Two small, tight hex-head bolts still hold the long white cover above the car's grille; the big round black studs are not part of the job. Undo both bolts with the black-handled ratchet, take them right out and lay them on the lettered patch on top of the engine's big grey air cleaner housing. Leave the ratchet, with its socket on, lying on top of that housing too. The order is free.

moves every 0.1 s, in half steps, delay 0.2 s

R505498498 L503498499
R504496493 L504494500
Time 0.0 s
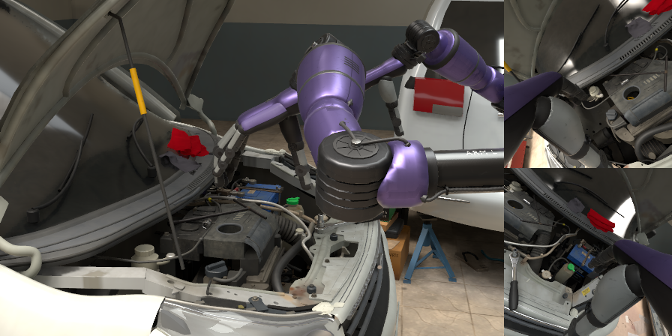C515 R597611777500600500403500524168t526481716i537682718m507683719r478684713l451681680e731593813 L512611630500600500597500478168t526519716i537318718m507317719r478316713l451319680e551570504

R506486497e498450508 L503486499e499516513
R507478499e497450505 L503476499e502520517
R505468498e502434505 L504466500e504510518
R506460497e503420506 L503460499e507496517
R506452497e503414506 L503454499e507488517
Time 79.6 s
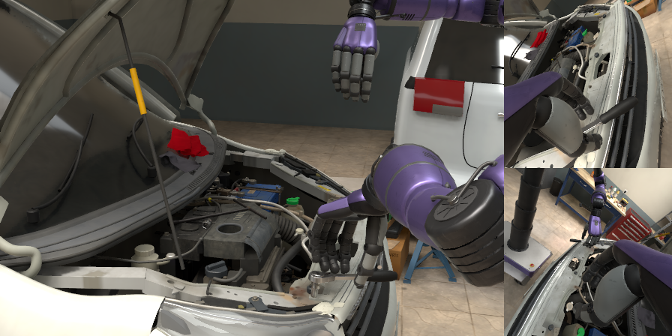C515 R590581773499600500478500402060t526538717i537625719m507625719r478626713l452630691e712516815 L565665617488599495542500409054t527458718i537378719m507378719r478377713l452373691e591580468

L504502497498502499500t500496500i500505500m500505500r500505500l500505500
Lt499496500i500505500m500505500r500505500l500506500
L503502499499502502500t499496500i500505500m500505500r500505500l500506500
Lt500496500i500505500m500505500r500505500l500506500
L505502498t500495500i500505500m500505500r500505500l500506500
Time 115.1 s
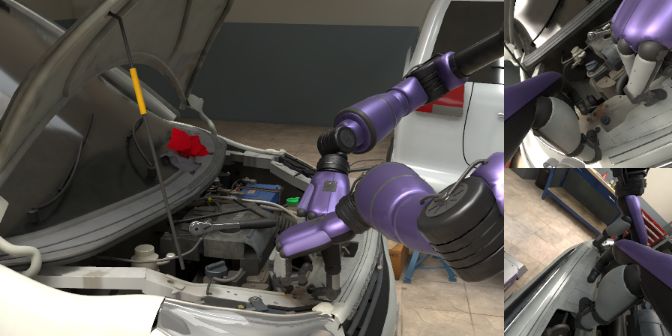C515 R556675649496600493477492403024t527546696i529617698m511576630r483570615l463568604e645570769 L535675605494600502596506474027t524457696i529383698m511424630r483430615l463431604e589581474

R470498513 L521496520t505495499
R467500518t495501500 L524496497t504494499e496502507
R478498524t490500501 L511496467t501497499e499488481
R494498528t488498501 L491500450t499500500e503482465
R516498516t486497501 L478502465e497484480
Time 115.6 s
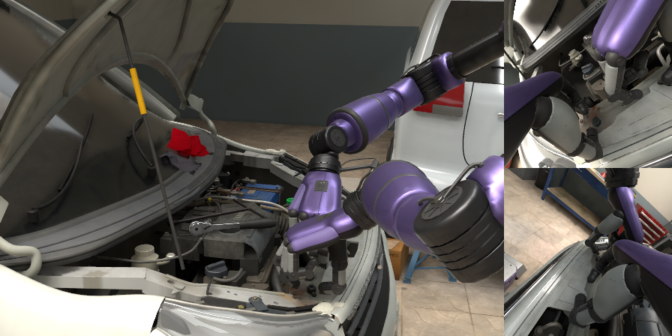C515 R552676651499600493477493403022t540549695i529617698m511576630r483570615l463568604e643570767 L539675607492600502596508474022t531452695i529383698m511424630r483430615l463431604e590583475

R543500487t495499500 L478502495
R534500471t501500500 L490498518
R505498475 L504494530t500501500
R481498489 L510496535
R472500505 L514498537t507497500
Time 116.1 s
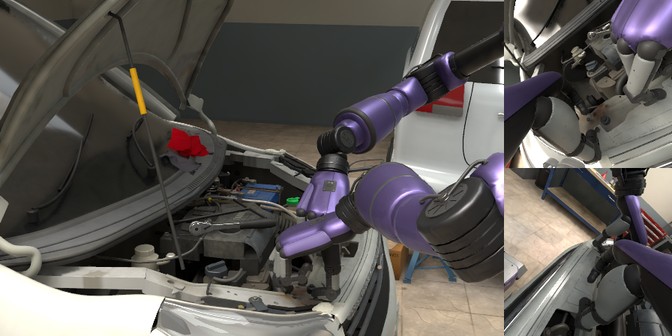C515 R556675649497600493477493403024t528546696i529617698m511576630r483570615l463568604e645571769 L535675605494600502596506474026t523456696i529383698m511424630r483430615l463431604e589582474

R469498515 L518498521t506495499
R467498518t494501500 L520496497t504493499e496500507
R478498524t489499501e485500485 L510500465t500498499e500488479
R495498527t488499501 L494502449t498500500e503484465
R517498514t486497501 L480502466
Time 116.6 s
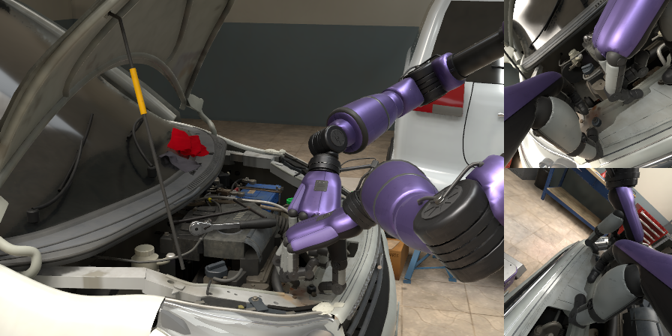C515 R552676651499600493477493403022t540549695i529617698m511576630r483570615l463568604e643570767 L539675607492600502596508474022t531452695i529383698m511424630r483430615l463431604e589583475

R542500489t493499500 L477500496
R536500472t499500500 L489496519
R505498475t502500500 L504496530
R481498489t503500500 L510496535t503500500
R472500505 L513496539t508499500
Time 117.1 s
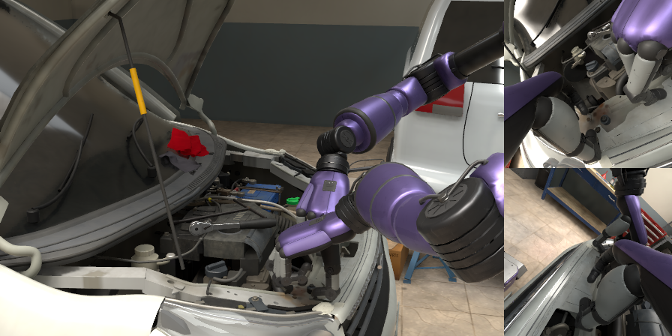C515 R556675649496600493477492403024t527546696i529617698m511576630r483570615l463568604e645571769 L535675605494600502596506474025t523454695i529383698m511424630r483430615l463431604e589582474

R469498515 L521498528t511496500e493508533
R467500518 L522498498t506494499e497502510
R479498522t490500501 L511500467t501498499e503494481
R495498527t488499501 L494502449t498500500e505486466
R519498515t486497501 L477500467e497484480
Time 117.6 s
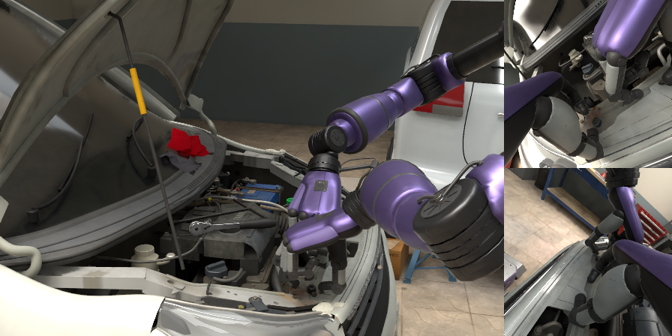C515 R552675651499600493477493403022t541549695i529617698m511576630r483570615l463568604e643571767 L539675607493600501596508474023t532453695i529383698m511424630r483430615l463431604e589583475

R542500489t493499500 L477500496t498500500e488492509
R534502471t499500500 L490498518t499500500e484502533
R505498473t502500500 L505496528e486508542
R482496490 L509496537
R474500506 L513496539t506497500
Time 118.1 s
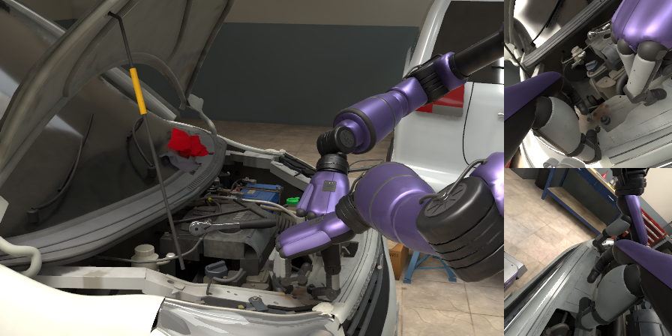C515 R556675649497600493477492403024t527547696i529617698m511576630r483570615l463568604e645571768 L535675605494600502596506474026t524456696i529383698m511424630r483430615l463431604e589581474

R469498515 L520496522t506495499
R468500517t494500500e476504473 L524496497t505494499
R479498522t490500501 L511496467t502497499
R495498527t488499501 L493502451t499500500e502482467
R516498516t486497501 L480504466t498501500
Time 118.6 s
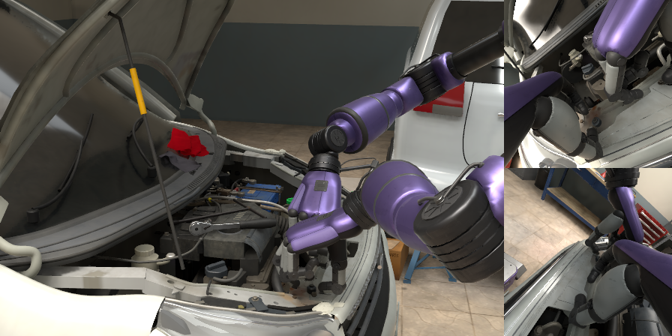C515 R552675651499600493477493403022t540549695i529617698m511576630r483570615l463568604e643570767 L539675607492600502596508474022t531452696i529383698m511424630r483430615l463431604e590583475

R542500491t492499500 L477500496
R536502472t499500500 L490496518t499501500
R505498473t502500500 L505496528
R481496489t503500500 L510496535
R474498506 L511498538t507497500
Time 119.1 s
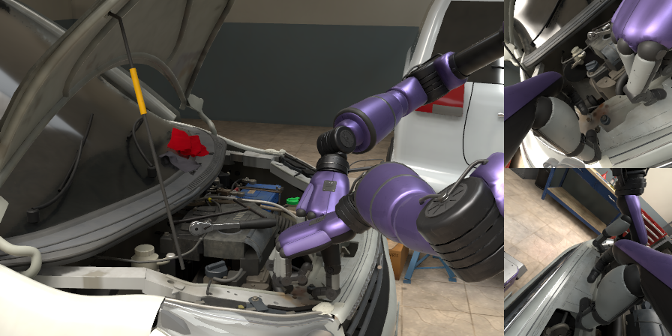C515 R556675649497600493477492403024t527546696i529617698m511576630r483570615l463568604e645571769 L535675605494600502596506474026t523456696i529383698m511424630r483430615l463431604e589581474

R470498513 L518496521t506496499e491506529
R468500517 L523496496t505495499
R479498522t490500501 L511496467t502498499
R495498527t488499501 L494502449t499500500
R516498516t486498501e502500501 L480502466t498501500
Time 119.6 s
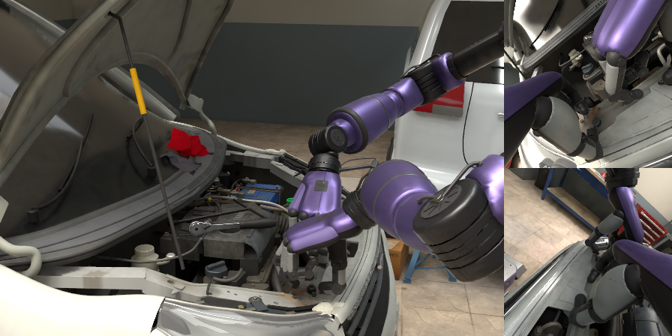C515 R552675651499600493477493403022t540548695i529617698m511576630r483570615l463568604e643571767 L539675607492600502596508474023t531452695i529383698m511424630r483430615l463431604e590583475

R544500490t493499500e501504498 L477500496
R536502472t500500499 L488496518
R505500473t502500500 L505496528e481504542
R481496489 L510498535
R472498505 L511498538t506496500
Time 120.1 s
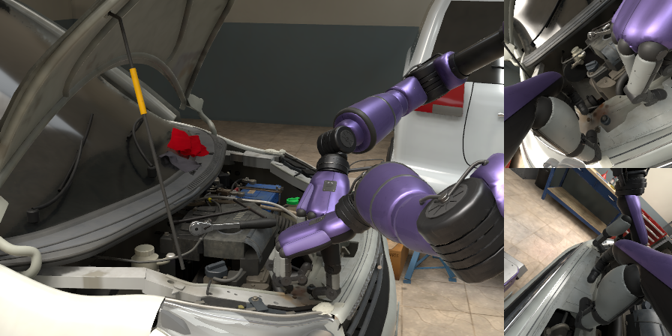C515 R556675649496600493477492403024t527547695i529617698m511576630r483570615l463568604e645570769 L535675605494600502596506474027t524456696i529383698m511424630r483430615l463431604e589581474

R467498514 L517496519t504494499
R467498518 L523496496t503494499
R477498526t489499501 L511498467t501498499
R491498529t487499501 L494502449t499501500e503482465
R491498525t485498500 L492502461
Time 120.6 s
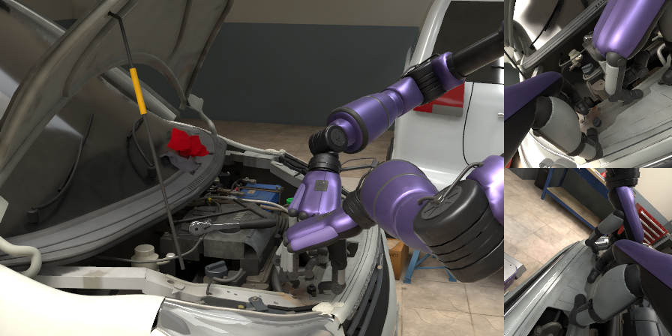C515 R552675651499600493477493403023t540548695i529617698m511576630r483570615l463568604e643571767 L539675607492600502596508474022t531452695i529383698m511424630r483430615l463431604e590583475

R501502507t496499500
Rt501500500 Lt499501500
Rt503501500 L503498499
R508496498 L500498500
R529498489 L489500503
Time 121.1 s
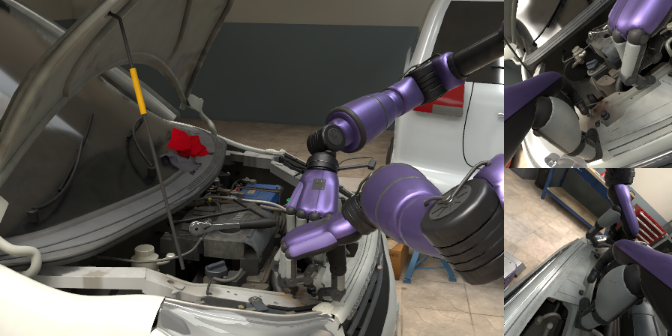C515 R551675655497600493478492403024t528546696i529617698m511576630r483570615l463568604e644570768 L537675602493600502596507474024t529453696i529383698m511424630r483430615l463431604e590581470

R546500478e498506495 L479500509
R531502472 L488498521
R500498475 L503496529
R481498489 L510496535
R474498506 L516498538t508497500
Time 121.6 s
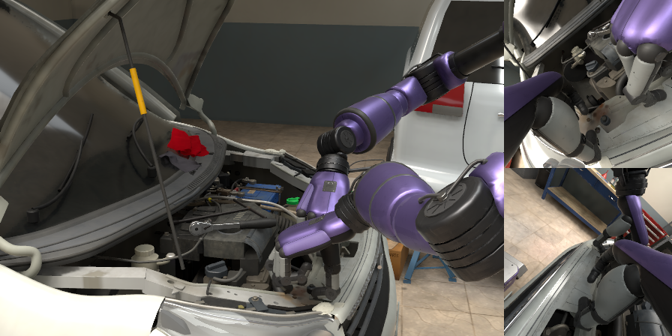C515 R556676649497600493478493403024t529547696i529617698m511576630r483570615l463568604e645570768 L534675605494600501596506474026t522456696i529383698m511424630r483430615l463431604e589581474

R469498515 L523498524e493508530
R465498517t494501500 L522496498t507494499
R476498523t489500500 L509498466t502497499
R496498523t487502500 L492502448t499500500
R534500505t496501500 L480500466t497501500
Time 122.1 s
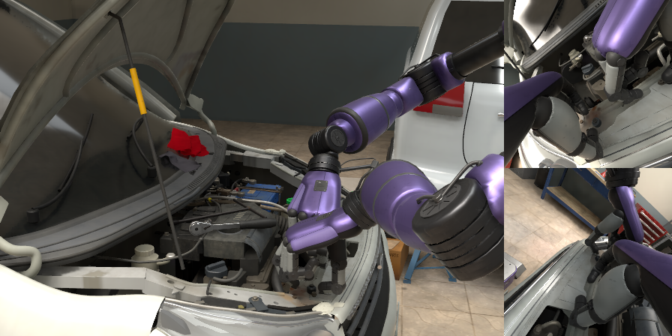C515 R550675652497600493477493403025t530546696i529617698m511576630r483570615l463568604e643570767 L538675607492600502596508474022t532452695i529383698m511424630r483430615l463431604e589583475

R554498484t501500500e506504501 L480498496
R535500474t503500500 L490496518
R500498475 L503498529
R481498489 L510498535e484510546
R474498506 L514498537t507497500
